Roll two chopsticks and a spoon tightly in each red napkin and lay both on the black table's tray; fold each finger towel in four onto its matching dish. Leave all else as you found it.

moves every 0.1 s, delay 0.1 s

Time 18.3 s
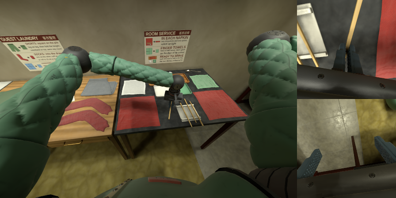C546 R701586258500600500401500488110e627535357 L544639363501600500404501528007e423549358 E493546

L471501492500516501500e478500495
Re494505503 L471501492500516501500e479500496
L471500492500516500500e477500495
Re494500504 L472498493500516500500
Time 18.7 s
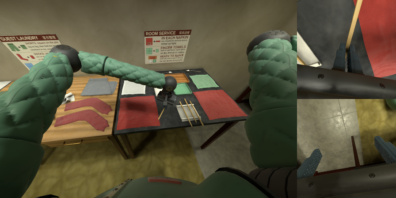C546 R701586258500600500401500488110e627535357 L532640360500600500413500550007e413548356 E493546

L472501492500516500500
L472502492500516500500e477502493
L472497494500516500500e479493493
L471501492500516501500e480496493
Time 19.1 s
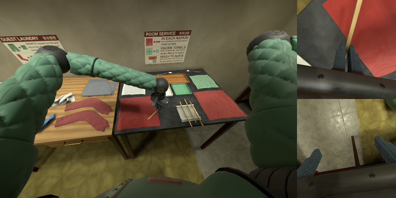C546 R701586258500600500401500488110e627535357 L521640358501600500427500568007e402547353 E493546

L471500492500516501500
L472501492500516500500
L472500493500516500500
L471501493500516500500
